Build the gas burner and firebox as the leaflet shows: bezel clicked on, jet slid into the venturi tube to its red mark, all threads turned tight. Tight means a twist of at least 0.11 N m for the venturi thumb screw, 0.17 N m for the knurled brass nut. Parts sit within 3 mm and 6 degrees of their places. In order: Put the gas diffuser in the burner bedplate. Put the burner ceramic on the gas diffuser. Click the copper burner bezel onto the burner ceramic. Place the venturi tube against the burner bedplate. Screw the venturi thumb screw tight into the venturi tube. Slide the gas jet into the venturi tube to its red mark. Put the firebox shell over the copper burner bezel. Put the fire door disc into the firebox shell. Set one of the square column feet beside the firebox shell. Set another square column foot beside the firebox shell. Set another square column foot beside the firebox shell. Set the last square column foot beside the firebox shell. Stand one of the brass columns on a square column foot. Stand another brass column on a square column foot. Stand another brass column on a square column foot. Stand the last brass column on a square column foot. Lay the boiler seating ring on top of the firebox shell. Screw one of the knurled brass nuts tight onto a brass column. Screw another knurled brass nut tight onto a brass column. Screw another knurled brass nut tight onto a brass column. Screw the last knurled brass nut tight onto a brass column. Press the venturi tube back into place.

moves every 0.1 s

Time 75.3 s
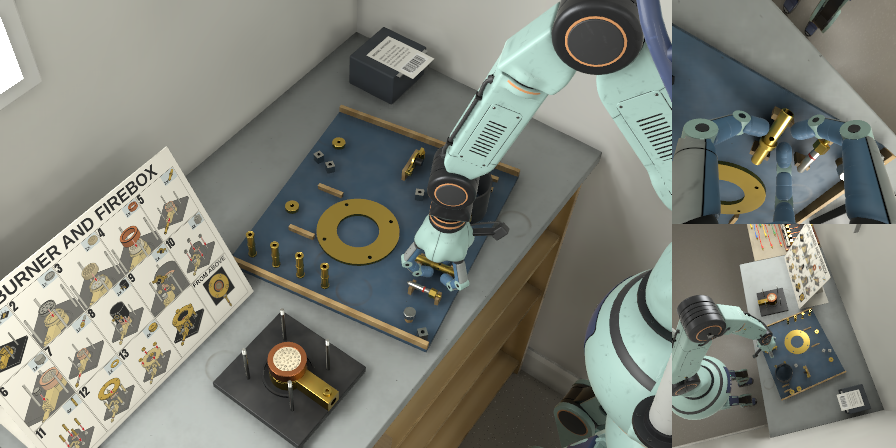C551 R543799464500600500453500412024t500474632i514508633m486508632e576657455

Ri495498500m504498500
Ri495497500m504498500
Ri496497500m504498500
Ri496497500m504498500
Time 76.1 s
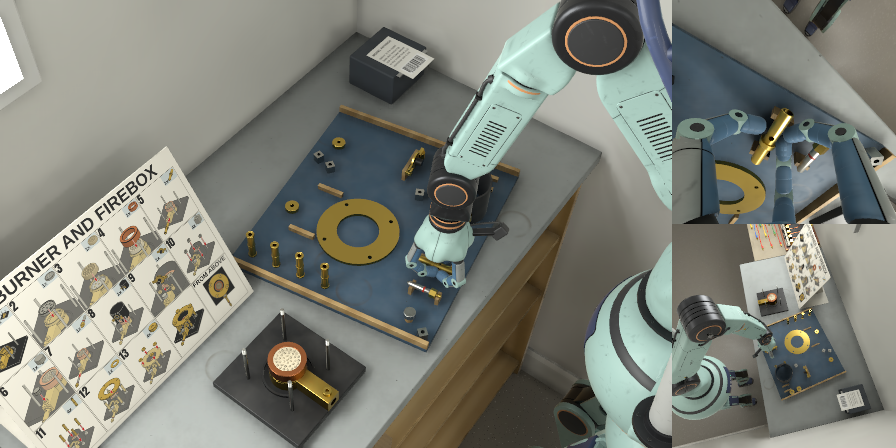C551 R543799464500600500453500412015t500469634i506504634m493504633e576657455

Rt500508496i490494491m510494491
Rt500502499i498498500m503499500
Rt500499501i498499501
Rt500495503i497499499m503500499
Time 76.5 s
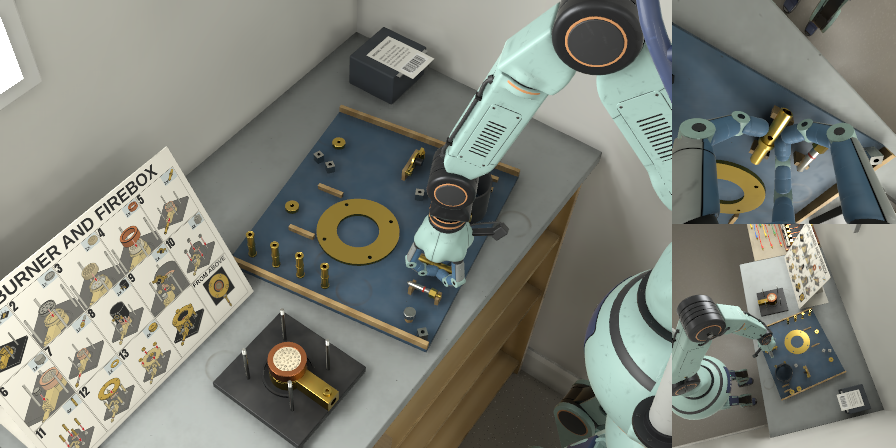C551 R543799464500600500453500412011t500472632i506503633m494502633e577657454

Rt500501500i492496493m508497494
Rt500507496i487493488m513494489
Rt500508496i487492488m514494489
hold
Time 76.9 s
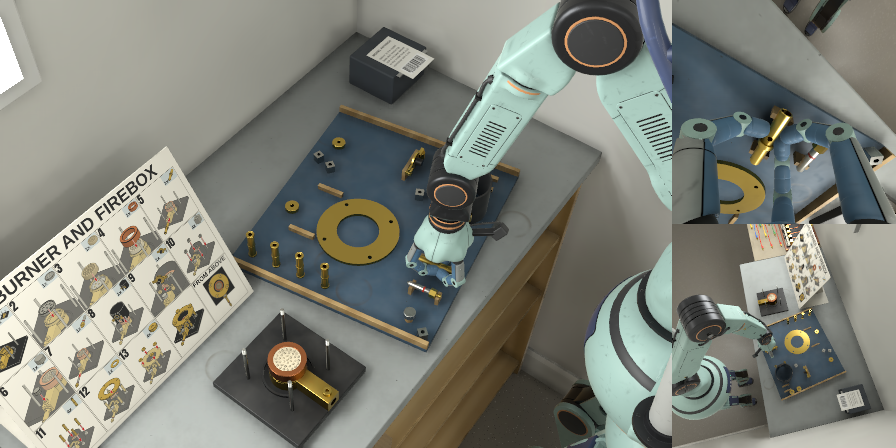C551 R543799464500600500453500412008t500475631i505501632m494501631e576657454

Rm513495490
hold
hold
hold
R501500500
hold
hold
hold
R501501501
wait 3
R500500500
hold
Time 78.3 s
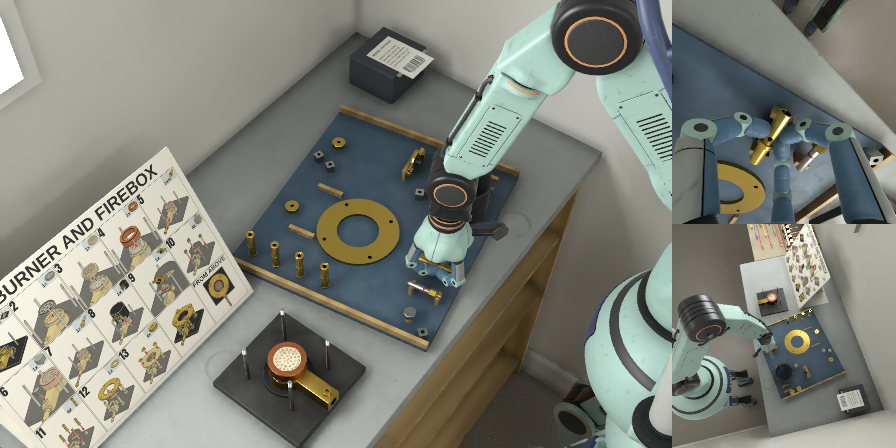C551 R543799464500600500453500412008t500475631i505501632m494500631e576657454

Ri487495490
hold
R500500500
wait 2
Ri488495489m512496490
Rt500503499i489495490m511496490
Rt500501500i498500495m502501495
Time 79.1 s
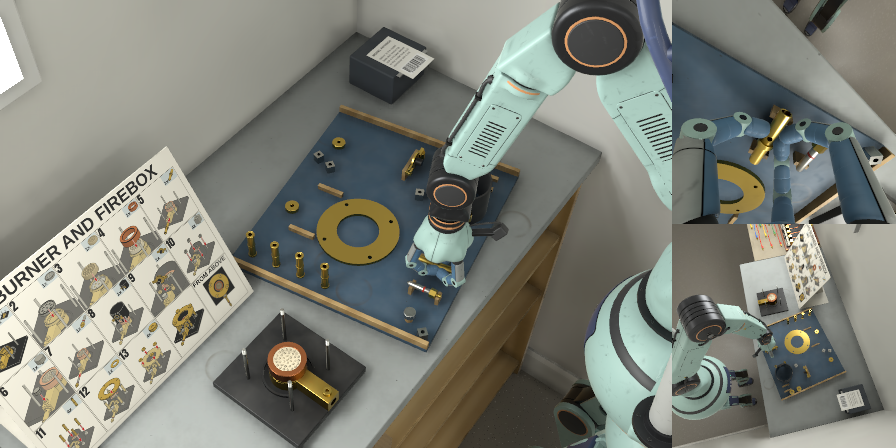C551 R543799464500600500453500412008t500475631i505500631m494500631e576657454

Rt500497502i513509500m487509500
Rt500496503i522514502m478514502
Rt500495503i521512503
Rt500498501i513507502m488508502
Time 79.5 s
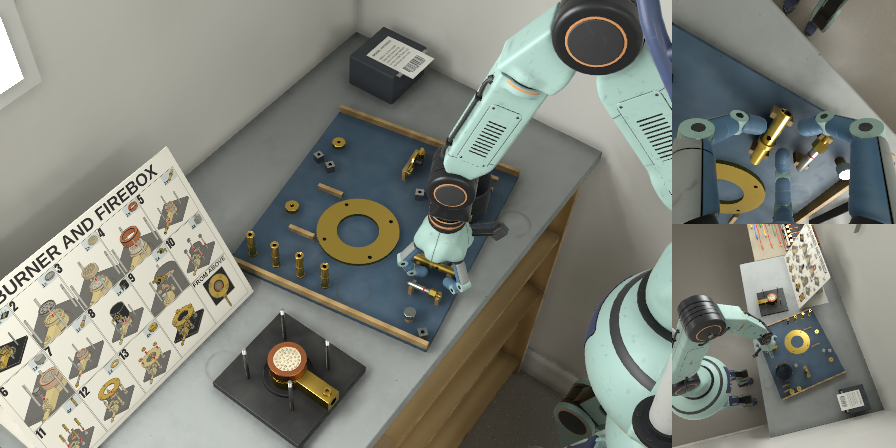C551 R543799464500600500453500412041t500470634i525513633m475513632e576657454

Ri505503500m496503500
Rt500500499i501501500
Rt500500499m501500500
Ri499500500
hold
R500499500m501500500
R501493501
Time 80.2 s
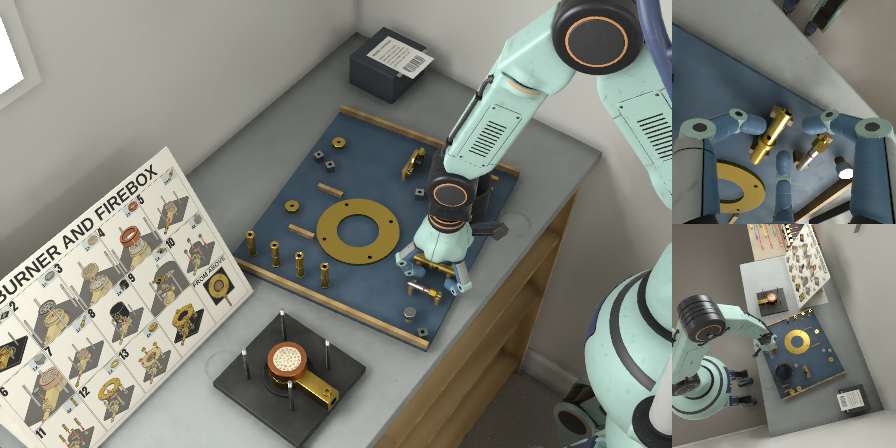C551 R543799464500600500453500412044t500470633i526514633m474514632e577657454

R502485501
R501479501
R500478501
R500483500
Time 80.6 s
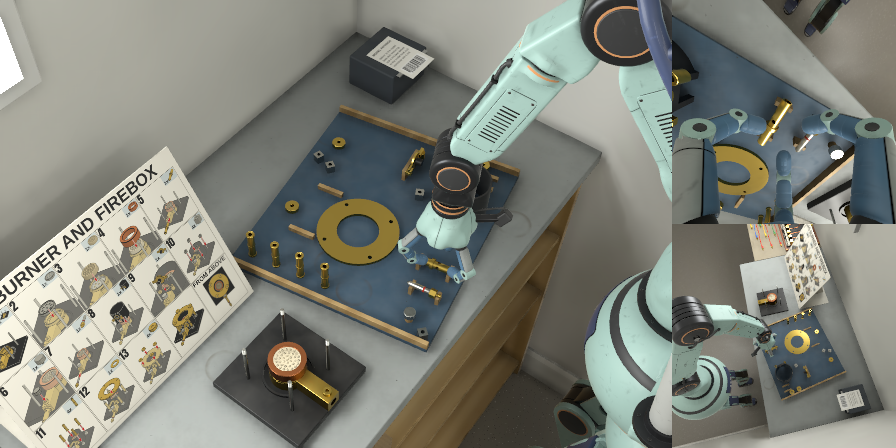C551 R543790464500600500453500412044t500470633i526514633m474515632e583652452

R500490500
R500495500
hold
hold
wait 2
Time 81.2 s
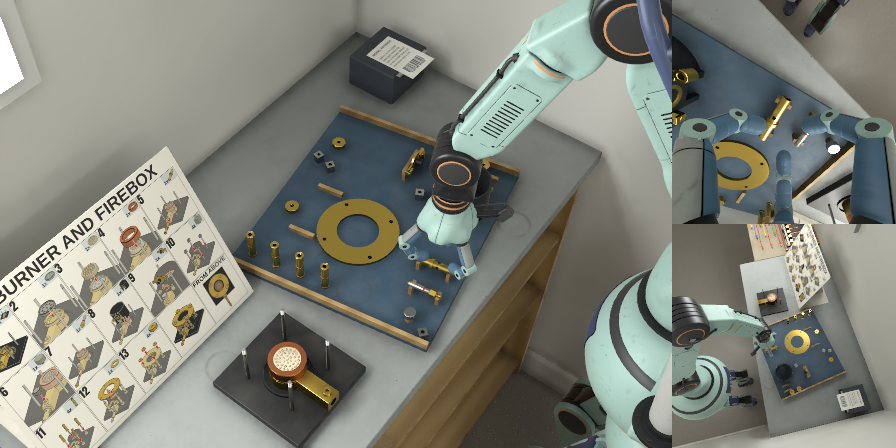C551 R543788464500600500453500412044t500470633i526514633m474515632e585651452

R499507500
R498515501
R499521501
R500523500
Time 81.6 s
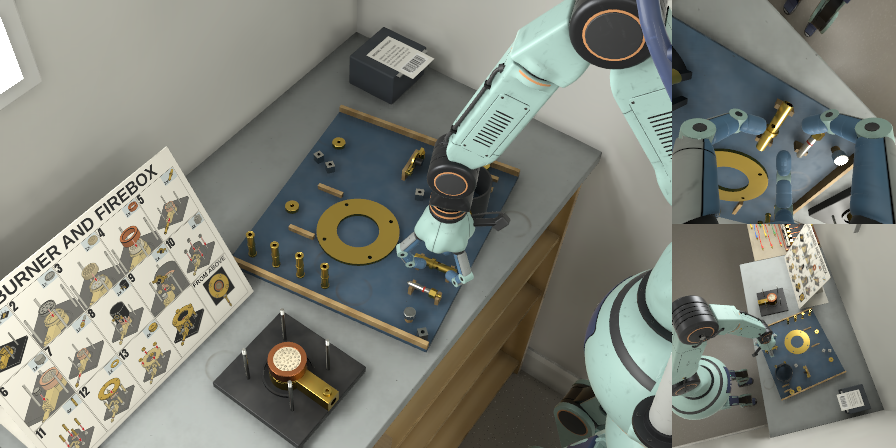C551 R543795464500600500453500412044t500470633i526514633m474515632e581654453

R500518500
R500511500
R500505500
hold
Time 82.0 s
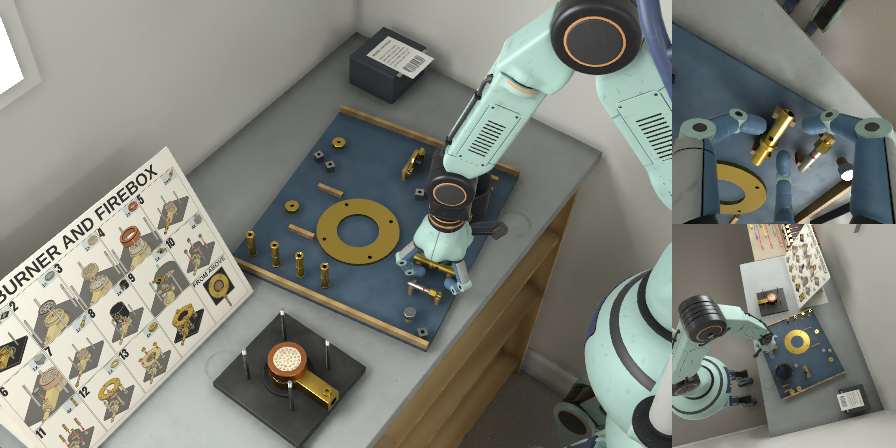C551 R543800464500600500453500412044t500470633i526514633m474515632e576658455

hold
Rt500506500i495498500m504498500
hold
Rt500505500i495498500m504498500
Rt500503500i495498500m504498500
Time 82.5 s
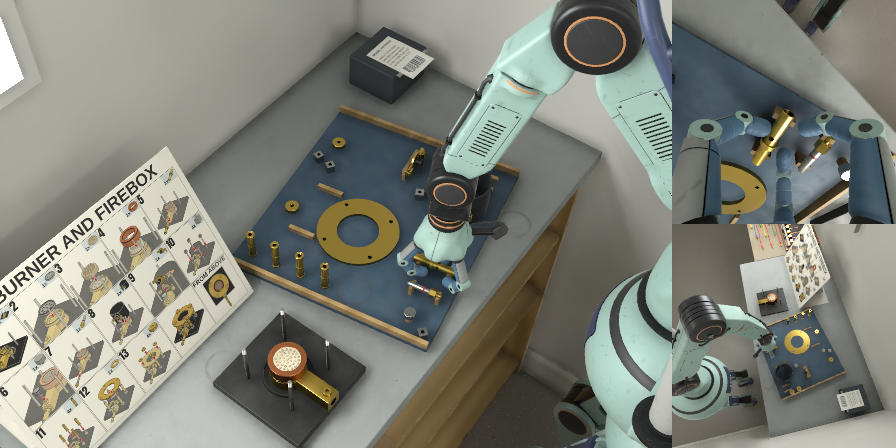C551 R543800464500600500453500412033t500476633i521512633m478512632e576658455

Rt500498500i496498500m504498500
Ri496497500m504498500
Ri496497500m504498500
Ri496497500m504498500
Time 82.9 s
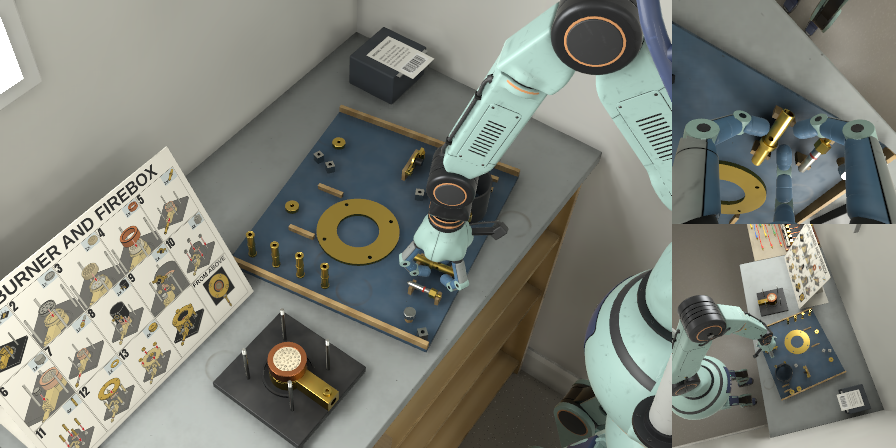C551 R543800464500600500453500412027t500474633i516509633m483510632e576658455

Ri495498500m504498500
Ri495498500m504497500
Ri495497500m504497500
Ri496497500m504497500
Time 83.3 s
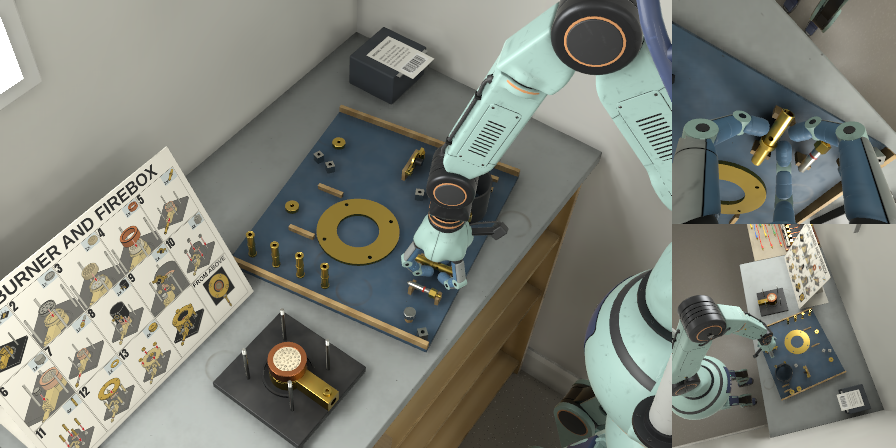C551 R543800464500600500453500412021t500474633i512507633m487507633e576658455

Ri496497500m504498500
Ri495497500m504498500
Ri495497500m505498500
Ri496497500m504497500
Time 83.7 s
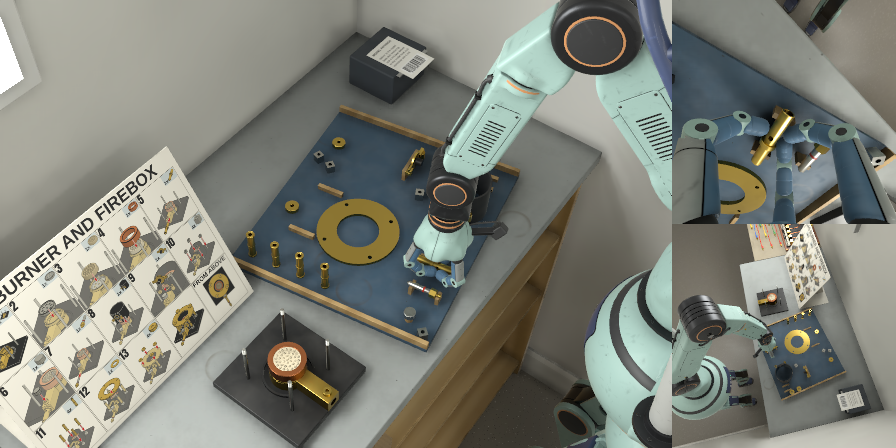C551 R543800464500600500453500412012t500474633i506504634m492505633e576658455

Rm505497500
Rt500505499i497498498m502499498
Rt500509497i493496494m506497494
Rt500498500i498499499m504498499
Rt500506498i494496495m507496496
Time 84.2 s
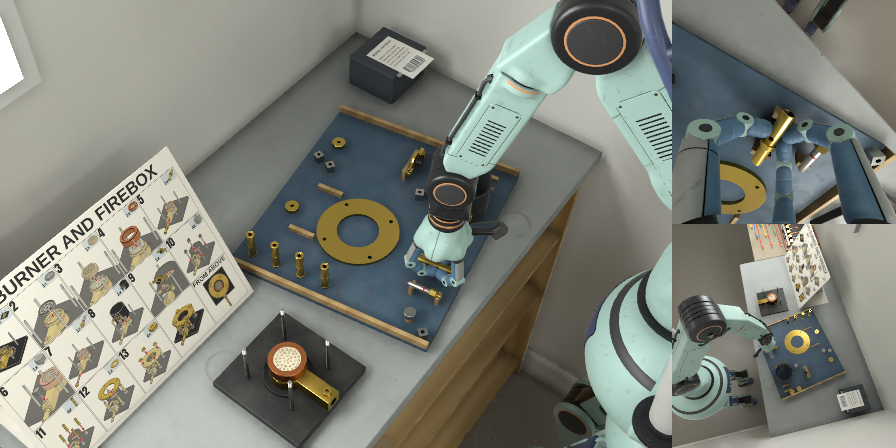C551 R543800464500600500453500412009t500477632i505503633m493504632e576658455

Rt500510496i489493491m511494492
Rt500513494i485492487m514492488
hold
Rt500512494i485491487m515492488
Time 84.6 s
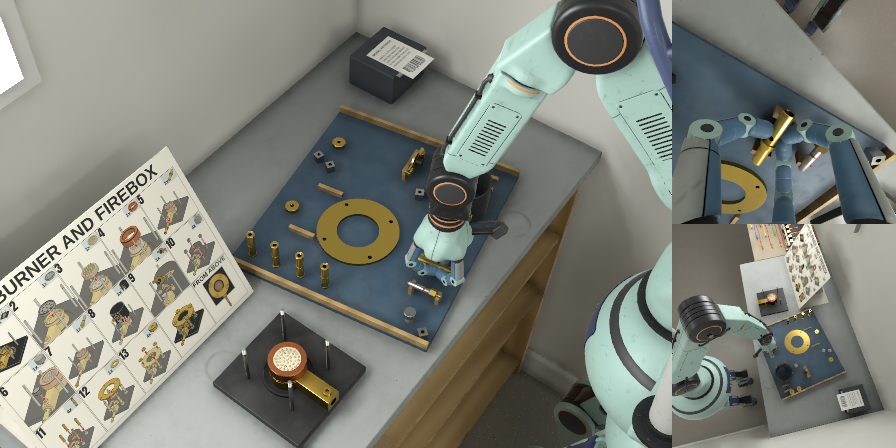C551 R543799464500600500453500412006t500479632i504503633m494503633e576657455

hold
hold
R500499499
R500496499
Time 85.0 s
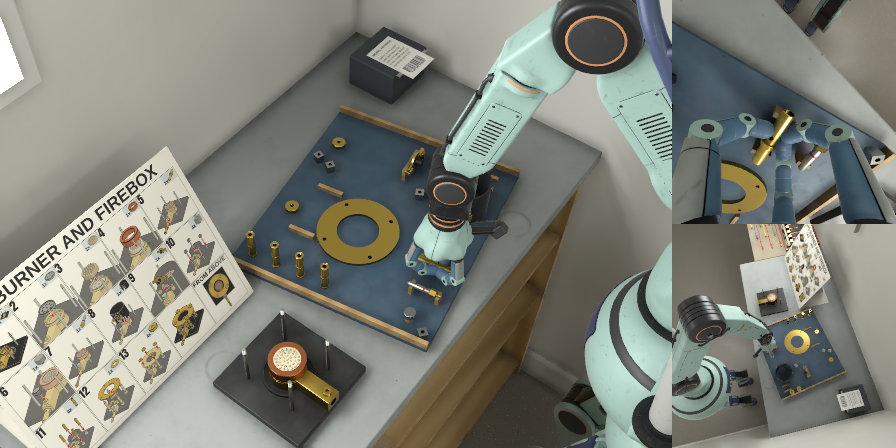C551 R543799464500600500453500412006t500479632i504502633m494503633e577657455

R500490500
R500483500
R499473499t500508497i489494491m511494492
R498463496501501501500
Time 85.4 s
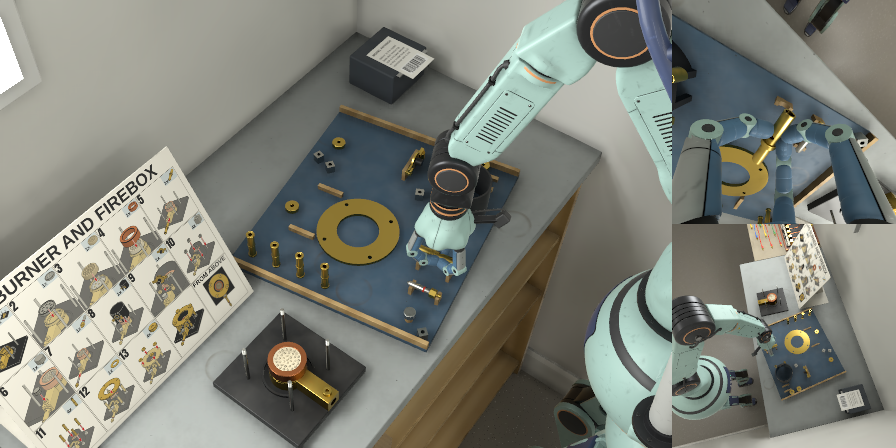C551 R543789464500600500453500412006t500479633i505503634m494503633e582653452

R494455486502502502500t500508496i488493490m512494491
R489455475502503502500t500510494i487492488m513493489
R483461464502503502500i486492487m514492488
R479470455503503502500t500511493i485491486m515492487
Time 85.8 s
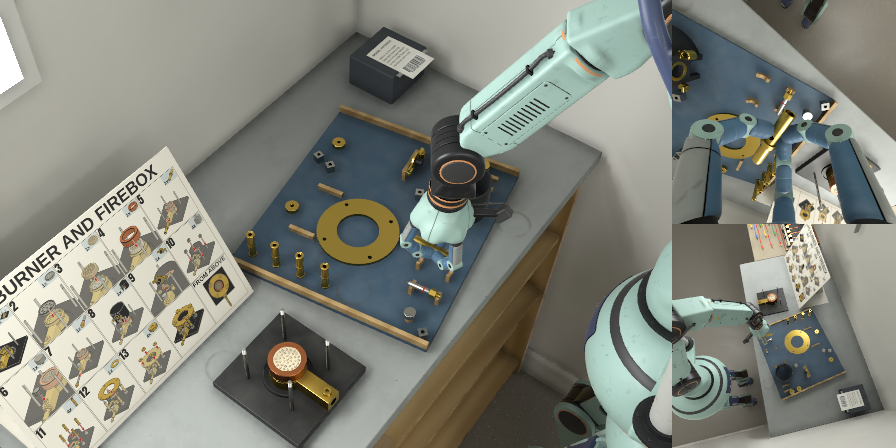C551 R537771452496600505449502414006t500479632i505503634m494503633e596644444

R476480449503503502500t500511494
R476488446502504503500
R475494444502504503500
R475498444502503503500
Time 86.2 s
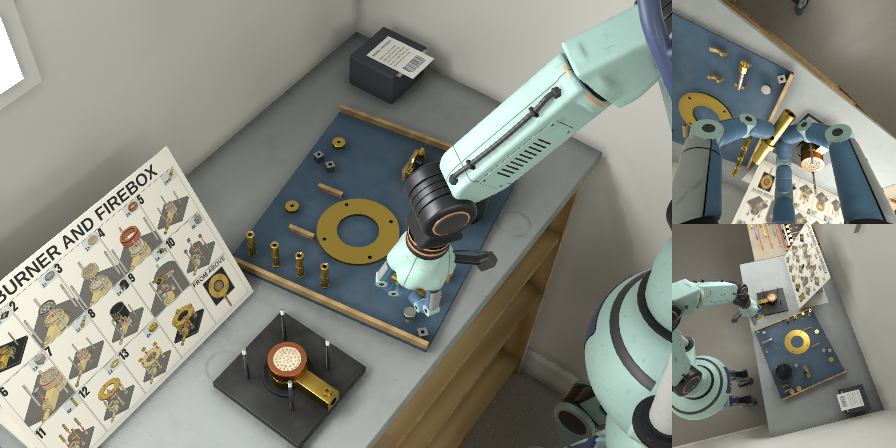C551 R526766428493599511444505417006t500480632i505503634m494503633e594645435

R475501445502503503500
R475503445502503503500
R475506445501503503500
R476510447501503503500
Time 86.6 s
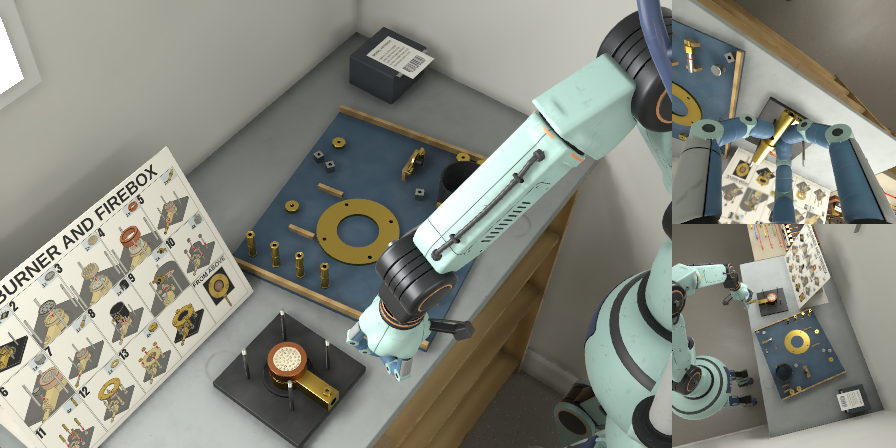C551 R515768404490598515440506420006t500480632i505503634m494503633e584650424

R480522455501502503500
R485534465501501503500
R491542481500501502500
R497546494
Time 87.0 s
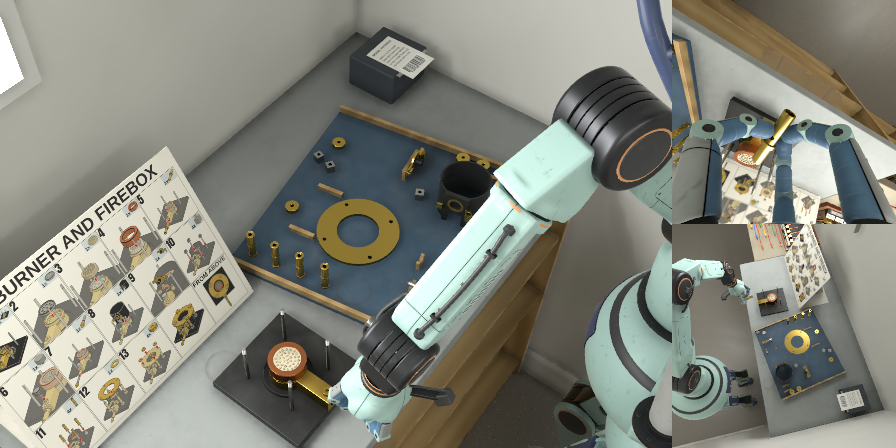C551 R509783392487598517438506422006t500480632i505503634m494503633e573660412

R500541501
R501533501
R501523500
R501515501
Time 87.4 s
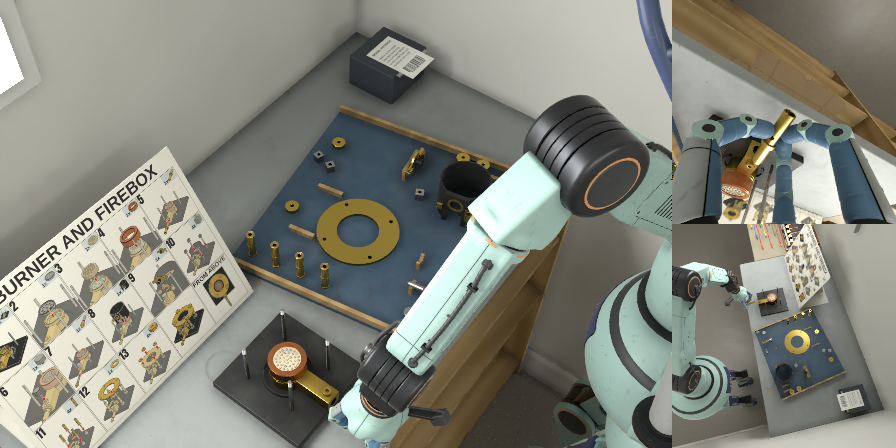C551 R510796392487598517438505422006t500480632i505503634m494503633e566668409

R500507501t500509495i487492489m513493490
Rt500507496i489493491m511494491
hold
hold
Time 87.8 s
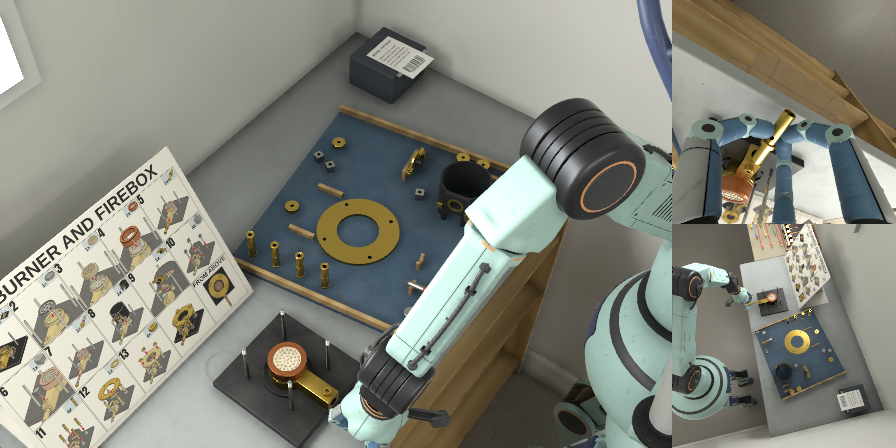C551 R510797392487598517438505422006t500479632i505503634m494503633e565669409

hold
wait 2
R498502502499500498500
R496503504498499497500
R496504505
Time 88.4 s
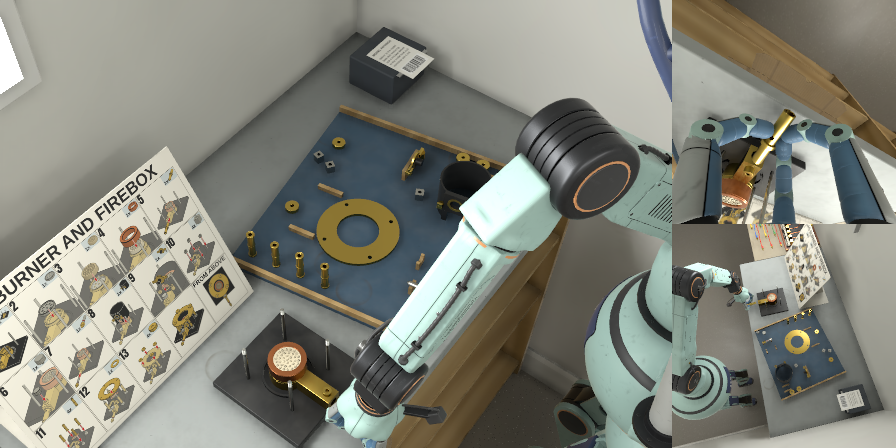C551 R509798393489598515438505421006t500479632i505503634m494503633e564669410

R498503504499500498500
hold
hold
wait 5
R499501501
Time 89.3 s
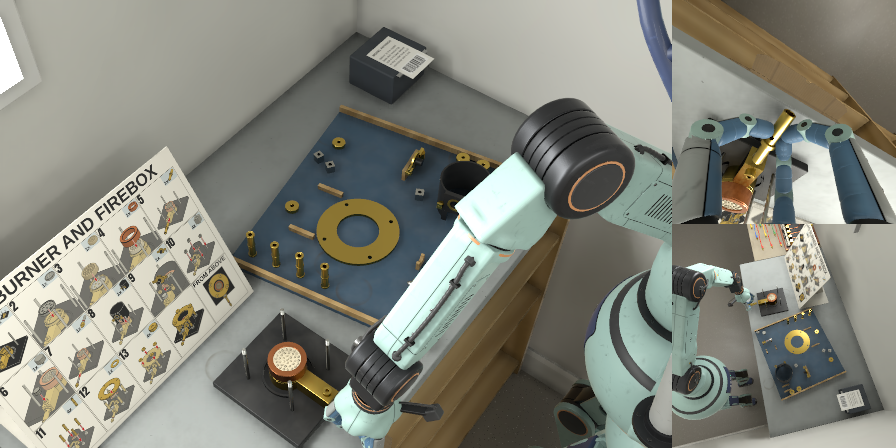C551 R508799394491599514438506421006t500479632i505503634m494503633e563670411

R497502502
R496503502
R496503502
R497502502
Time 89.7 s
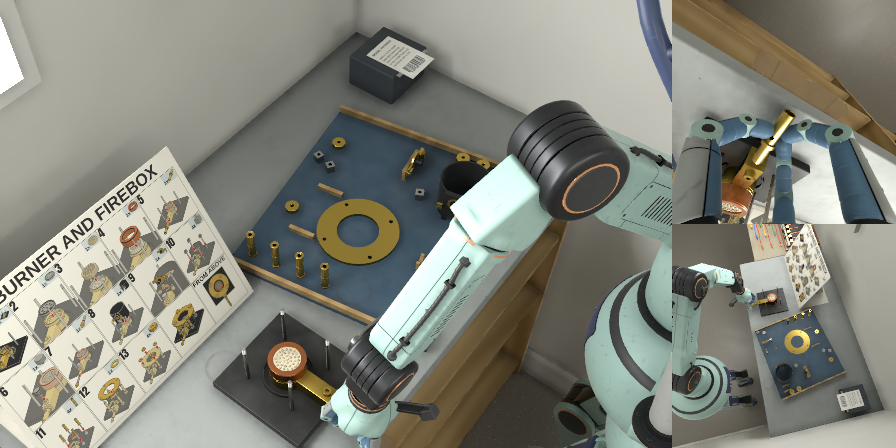C551 R507800395491599514438506421006t500479632i505503634m494503633e562671411

R498502502
R499503501
R499503500
R499502500
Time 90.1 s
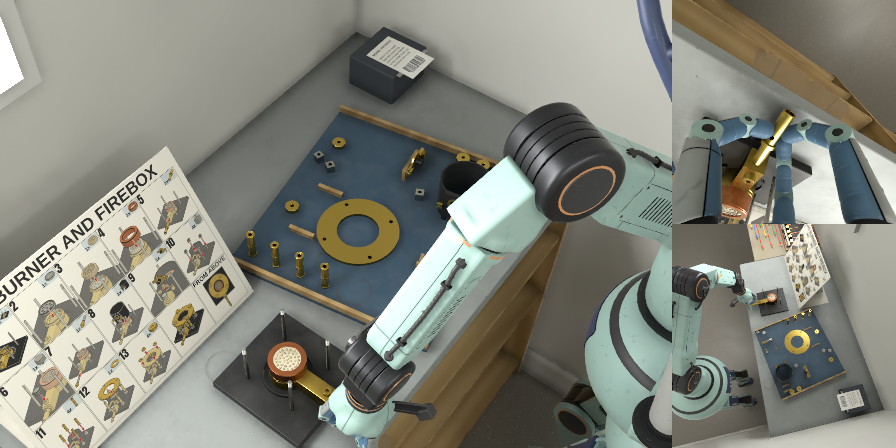C551 R506801395491599514438506421006t500479632i505503634m494503633e561672411

R499501501
R498500502
R497498503498500497500
R497496503496500494500
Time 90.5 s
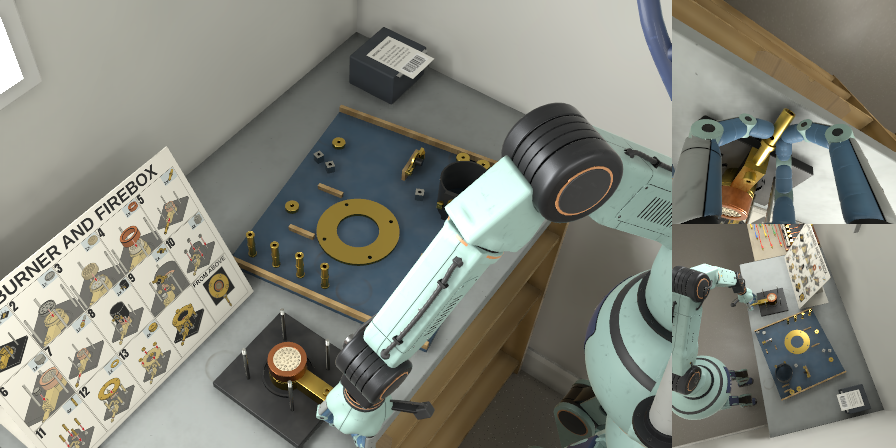C551 R506801396492599513439506421006t500479632i505503634m494503633e560673412

R496496504495500494500t500508496i488493490
R495496504495500495500t500509495i487492488m513493489
R495497504496500495500t500510494i485492487m514492488
R495498505497500495500t500511494i485491486
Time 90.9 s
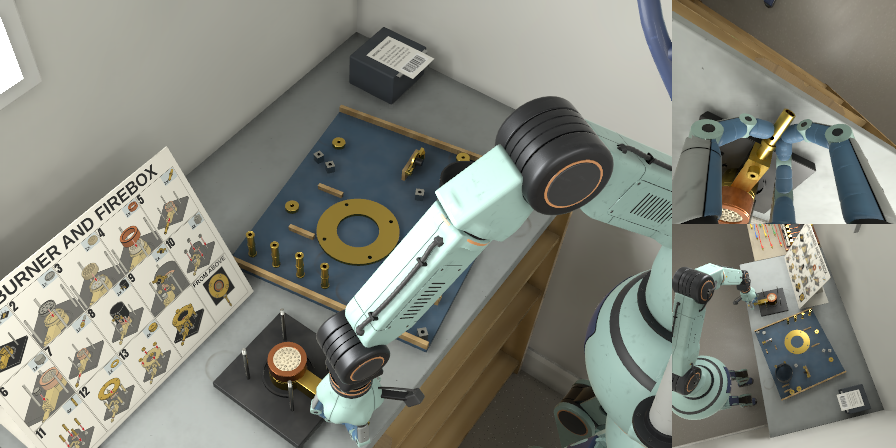C551 R504799397501600506439506421006t500479632i505503634m494503633e559674415

R495499504t500508496i489494490m511494491
R496500504499500499500
R496500503
R496500503
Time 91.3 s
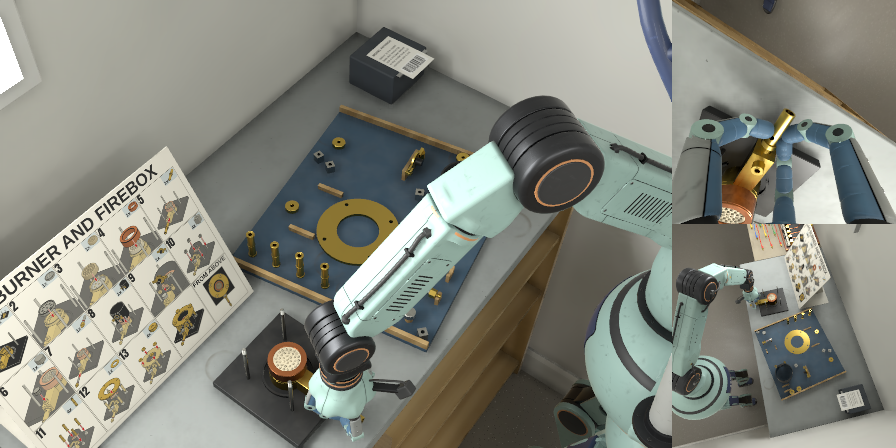C551 R502799398503600504439506421006t500480632i505503634m494503633e557675417

R496500504
R496500503
R497500502
R497500502
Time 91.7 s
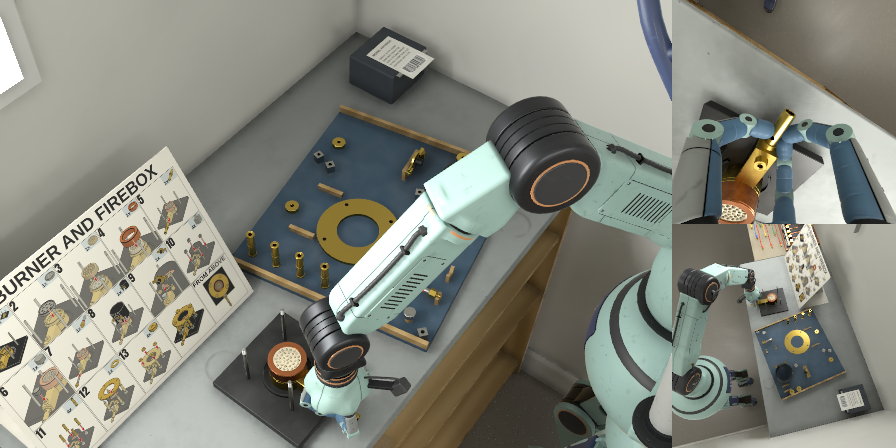C551 R501799399504600504439506421006t500480632i505503634m495504633e557676417

R498500502i487492489m512493490
Rt500509495i486492488m513492489
Rt500510494i484491487m514491488
hold
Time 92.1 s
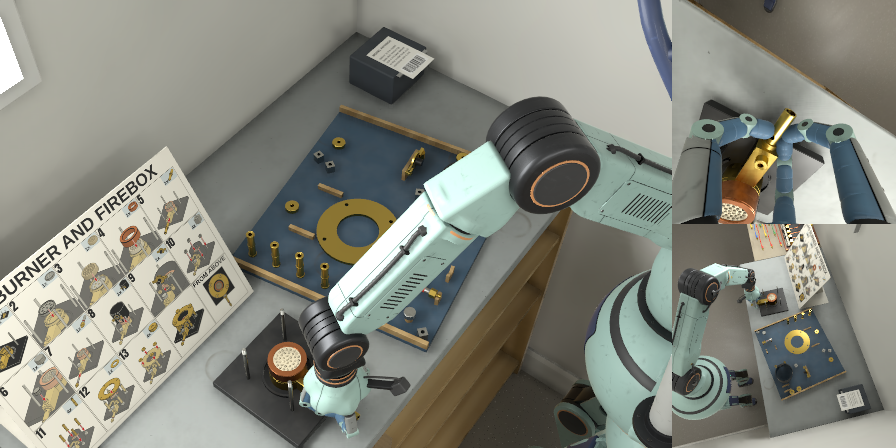C551 R501799399504600505439506421006t500480632i505503634m495503633e557676417

R500500500
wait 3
R500500500
hold
Ri485491486
Ri486491486m513492487
Ri487492487m512492488
